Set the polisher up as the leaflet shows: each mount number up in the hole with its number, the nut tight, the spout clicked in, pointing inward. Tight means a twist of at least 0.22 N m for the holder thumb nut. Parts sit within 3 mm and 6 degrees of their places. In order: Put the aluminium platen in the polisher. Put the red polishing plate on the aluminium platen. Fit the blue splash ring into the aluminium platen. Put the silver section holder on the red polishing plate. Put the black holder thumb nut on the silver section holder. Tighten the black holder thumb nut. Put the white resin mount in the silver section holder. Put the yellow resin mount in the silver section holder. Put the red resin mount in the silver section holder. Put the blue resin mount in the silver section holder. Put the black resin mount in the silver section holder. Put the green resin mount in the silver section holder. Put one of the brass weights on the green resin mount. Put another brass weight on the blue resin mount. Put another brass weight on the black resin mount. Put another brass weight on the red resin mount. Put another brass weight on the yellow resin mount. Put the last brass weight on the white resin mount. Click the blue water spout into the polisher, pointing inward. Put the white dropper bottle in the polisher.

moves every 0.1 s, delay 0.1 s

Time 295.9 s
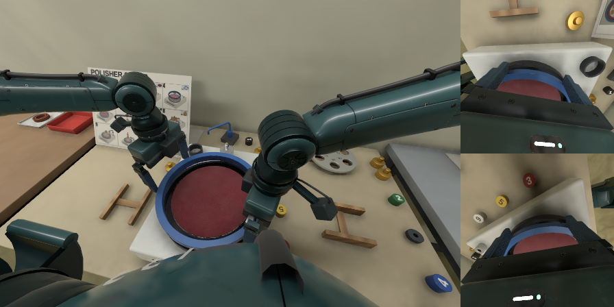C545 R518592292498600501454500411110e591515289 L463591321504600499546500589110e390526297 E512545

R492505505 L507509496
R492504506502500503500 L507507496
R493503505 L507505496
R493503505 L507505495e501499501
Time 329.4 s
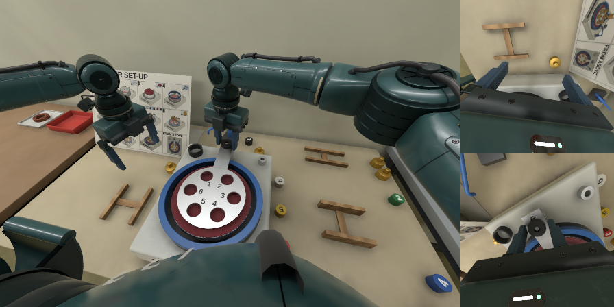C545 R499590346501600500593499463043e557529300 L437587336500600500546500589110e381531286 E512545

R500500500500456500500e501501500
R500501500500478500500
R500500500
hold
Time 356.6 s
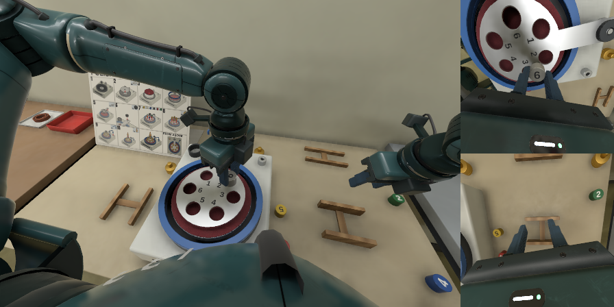C545 R582587309501594533600500495043e635531239 L499582310500600501562499578030e424513316 E512545

L451507499499504501500e451511478
L461508504500503501500e462513481
L477507504500502501500e479507488
Le493503496
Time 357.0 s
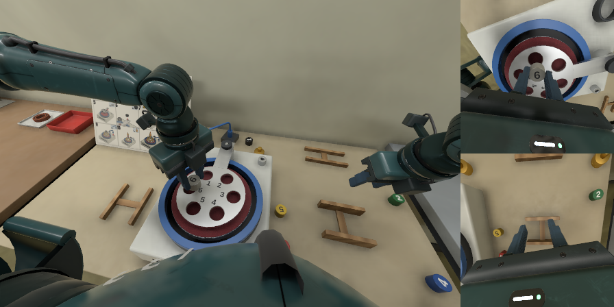C545 R582587309502594533600500495043e635531239 L478584309501600500566499575030e403518307 E512545

hold
hold
L500505500
L500509501
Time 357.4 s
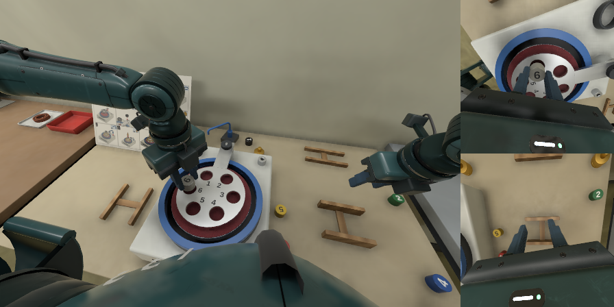C545 R582587309502594533600500495043e635531239 L476585309500600501567500574030e402519306 E512545

L500510501
L500508501
L500510500
L500511500
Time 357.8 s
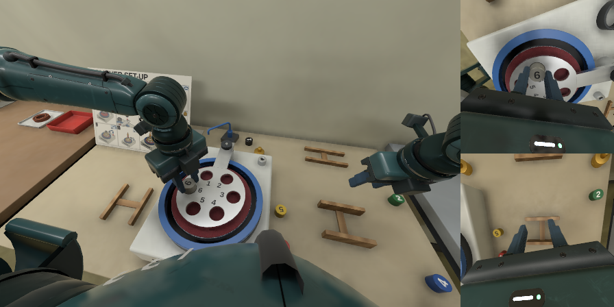C545 R582587309502594533600500495043e635531239 L476588310500600500567500574030e402520307 E512545

L500508499
hold
hold
hold
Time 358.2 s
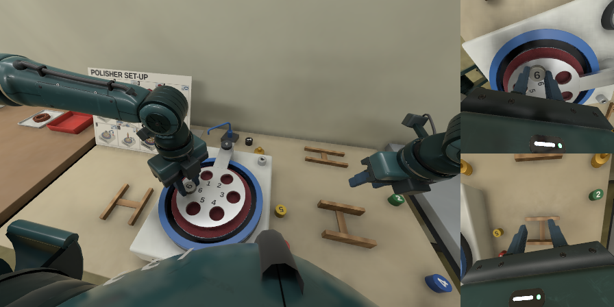C545 R582587309502594533600500495043e635531239 L476592310500600501567500574030e402522307 E512545

L500500500499500500511
hold
hold
hold
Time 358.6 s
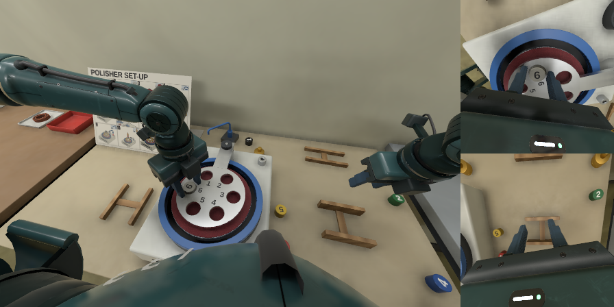C545 R582587309502594533600500495043e635531239 L476592309500600500567500574041e402522307 E512545

R499501500500499500505 L500499500
R491506500500494500500 L500491500
R481511500500488500500 L498482502
R473515500500484500500 L485482510
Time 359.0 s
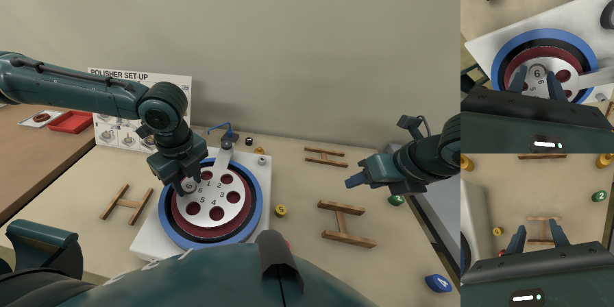C545 R579589309500594533600500501048e634532239 L476589309500600500567500574041e402521307 E512545

R469517500500483500500 L472488519
R467518500500482500500 L463496525e470508475
R467518499500481500500 L461501527
R467517499500481500500 L460504527501500501500
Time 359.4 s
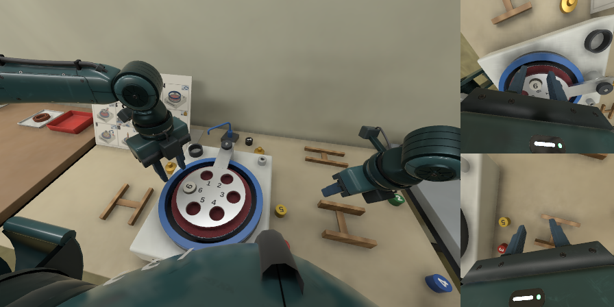C545 R566596309491594532596500526048e632533248 L464585318501600500567500574041e393522300 E512545

R467517499500482500500 L460505526
R468517499500482500500e488502526 L460505527
R468517499500481501500 L460504526
R468517499500481501500 L464503524
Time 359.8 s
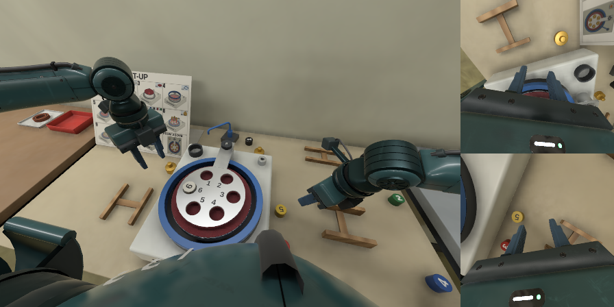C545 R553603309483594528586500551048e628534259 L447587329500600500567500574041e384528290 E512545

R468517499500482500500 L470502520
R473514499500485500500 L483501512
R479511499501488500500
R488506499501493500500
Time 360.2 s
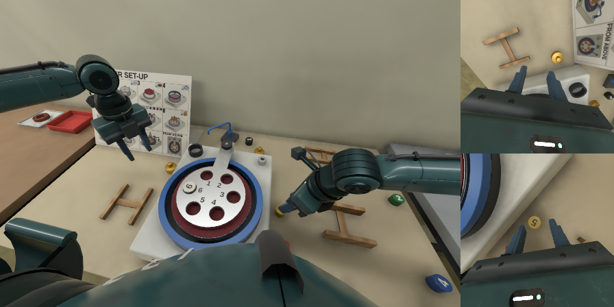C545 R540610308477594523571500571048e622537269 L437587336500600500567500574041e380531286 E512545

hold
hold
R500500500
R500502500
R500509500499500501500
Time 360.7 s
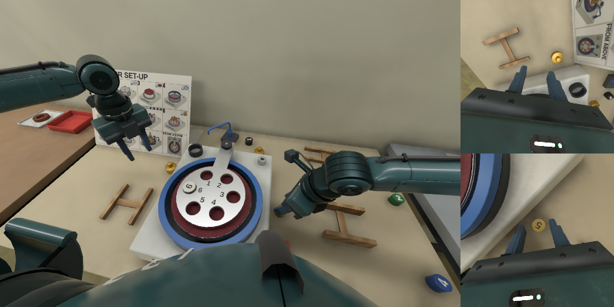C545 R538611308476594523568500574048e620538272 L437587336500600500567500574041e380531286 E512545

R501516500
R501518500500499501500
R500516500
R501510501
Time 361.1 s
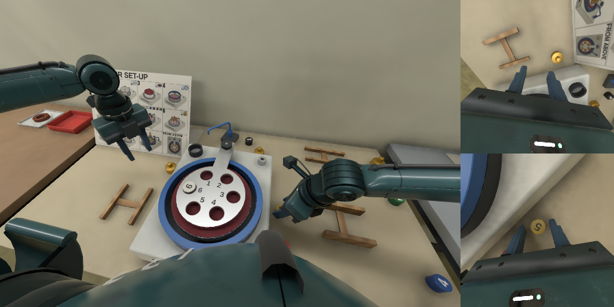C545 R538617308474594522567501574048e620541272 L437587336500600500567500574041e380531286 E512545

hold
R500500500
R500499500500500500460
R500499500500500500460
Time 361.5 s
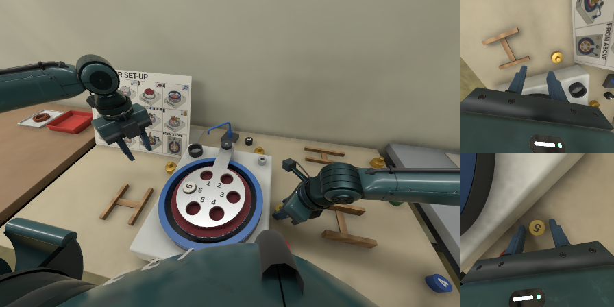C545 R538619308474594522567501574048e619543272 L437587336500600500567500574041e380531286 E512545

R500500500500500500460
R500500500500500500464
hold
hold
